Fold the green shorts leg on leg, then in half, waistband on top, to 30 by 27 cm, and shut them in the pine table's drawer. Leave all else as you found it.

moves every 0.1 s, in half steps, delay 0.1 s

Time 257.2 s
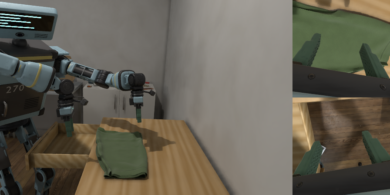C515 R420610485514599491521488403071e356524448 L497604523512598485508484402069e439563588

L495454469513498491500
L495458473512500492500e492460463
L496462479510500493500e492464471
L496466484507498492500e494472476
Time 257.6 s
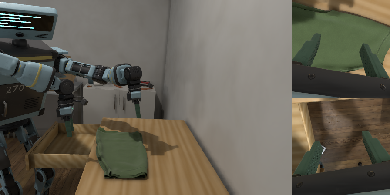C515 R420610485514599491521488403071e356524448 L496595516519598495508493401069e437555577

L497472486505498493500
L497482490504498495500
L499484494504500498500
L499492498502500499500
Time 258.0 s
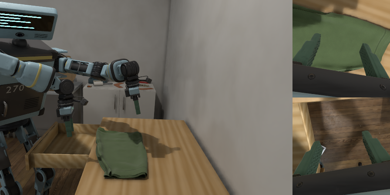C515 R420610485514599491521488403071e356524448 L496588513524597500509497400069e436550573

L500498500
hold
hold
R516486514502502499500
